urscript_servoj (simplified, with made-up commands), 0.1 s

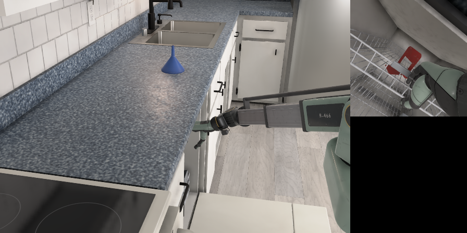R joints 58 65 197 198 70 -51 -98, 615 -597 666, 39 0 -92, 92 0 39, 37, tips 15 19 125, 21 74 126, 5 68 125, -12 74 122. Torso joints 631. Camera 349 937 1518, 20 -89 -42, -98 -22 0
servoj([1.0073, 1.1418, 0.197, 0.198, 1.2184, -0.8865, -1.7152])
rq_move(157)
set_thumb([0.015, 0.019, 0.125])
set_index([0.021, 0.074, 0.126])
set_middle([0.005, 0.068, 0.125])
set_ring([-0.012, 0.074, 0.122])
set_torso([0.631])

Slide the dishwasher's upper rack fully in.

servoj([1.0095, 1.1429, 0.197, 0.198, 1.2018, -0.8917, -1.7072])
rq_move(143)
set_thumb([0.015, 0.019, 0.124])
set_index([0.021, 0.074, 0.125])
set_middle([0.004, 0.078, 0.126])
set_ring([-0.012, 0.075, 0.122])
